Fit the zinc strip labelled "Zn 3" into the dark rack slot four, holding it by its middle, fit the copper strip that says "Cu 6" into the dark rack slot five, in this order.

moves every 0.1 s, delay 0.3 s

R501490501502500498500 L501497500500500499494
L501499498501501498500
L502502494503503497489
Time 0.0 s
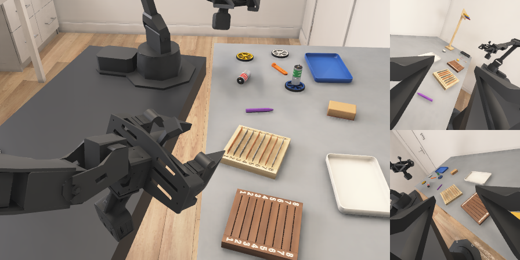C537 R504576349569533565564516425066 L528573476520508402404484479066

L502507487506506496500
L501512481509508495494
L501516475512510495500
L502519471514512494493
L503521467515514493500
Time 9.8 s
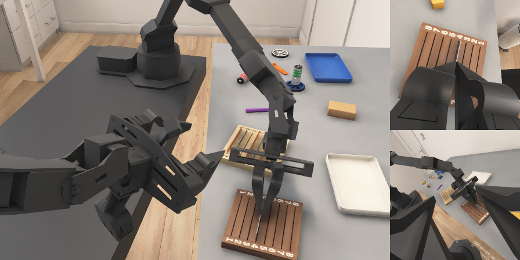C537 R504576349569533565564516425066 L528630363482584449407502537000

L504485492495500498500
L505482494493499498500
L505482496492499499500
L504485499
L504490500496499500500
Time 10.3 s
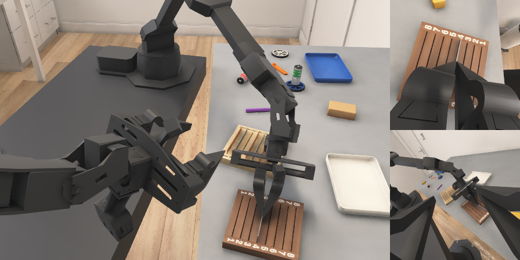C537 R504576349569533565564516425066 L528631362482583448407503537000

L502495500498499500500
L502495499
hold
L502495499
hold
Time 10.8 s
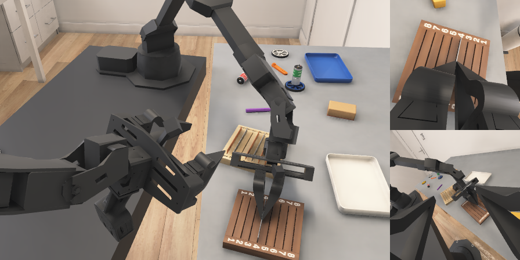C537 R504576349569533565564516425066 L528632363481582446407503536000

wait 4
L503491498498500499510
L504487497498499499509
hold
hold
hold
L506471495496499497500
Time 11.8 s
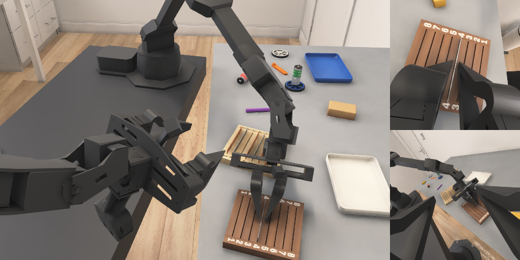C537 R504576349569533565564516425066 L528633363481582446407503536008

L508456496495499497500
L509446509495500497500
L511442525496501498500
L514454545497503499500
L516469559497504499500
L517479566497504499500
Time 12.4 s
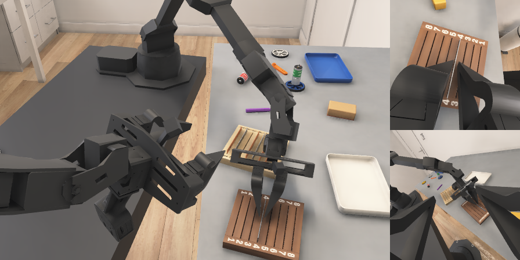C537 R504576349569533565564516425066 L528627364481582445407503536008

L516482569497504500500
L515484570497504500500
L514485570498505500500
L515487570498504500500
L514489566498504500500
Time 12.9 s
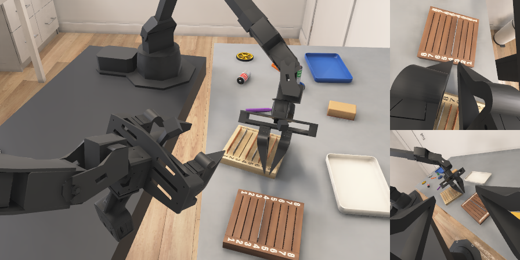C537 R504576349569533565564516425066 L534622388477582447410502543008

L511498551498503500500
L507505532498501501500
L503505514
L501501504499500500500
hold
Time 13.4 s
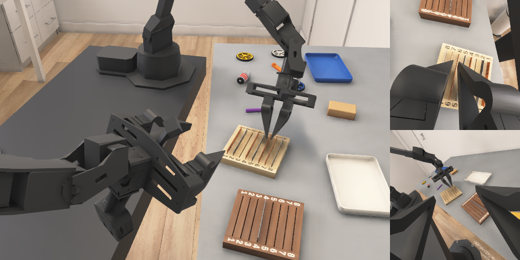C537 R504576349569533565564516425066 L539623414472581449413501548008

hold
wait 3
L499500497499500499500
L496503494499501499500
L494508492
L492512490
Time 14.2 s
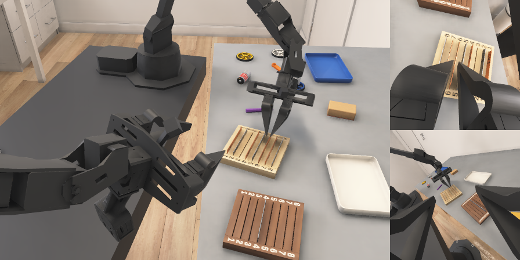C537 R504576349569533565564516425066 L539625416472581448413500549008

L493513491
L496512494
L498510496
L499508497
hold
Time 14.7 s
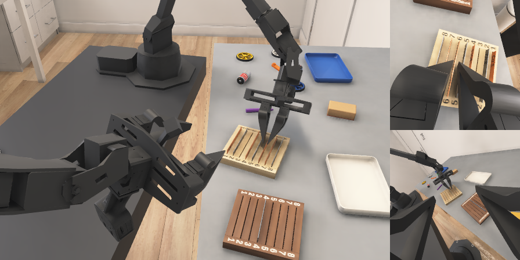C537 R504576349569532565564516425066 L537630414471581449413501549008

hold
hold
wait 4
L499498498499501499492
hold
hold
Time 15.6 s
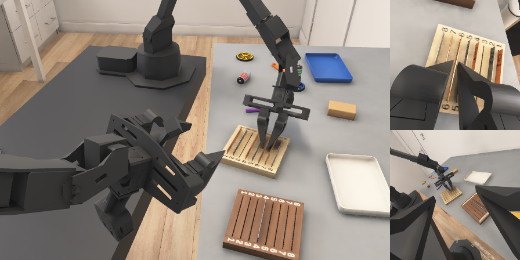C537 R504576349569532565564516425066 L537633414472581449413501549008

hold
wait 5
L502486496498501498500
L505474494497501497500
L505463492
L505453487497500496500
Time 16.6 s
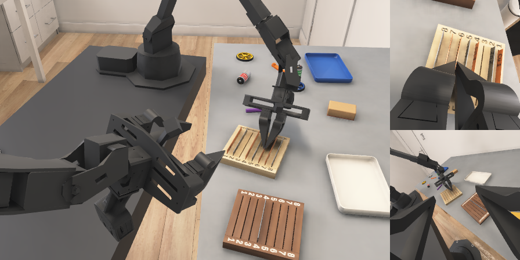C537 R504576349569532565564516425066 L537633414472581448413501550000

L503456473498499496500
L500464457499498496500
L498473441499497496500
L497480431499496495500
L497488427499496496500
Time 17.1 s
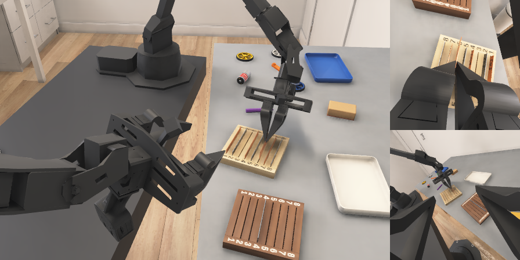C537 R504576349569532565564516425066 L537625411472581449412500548000

L498490426499496496500
L498489427499496496500
L498488429499495496500
L497488433499496496500
L497490439498496497500
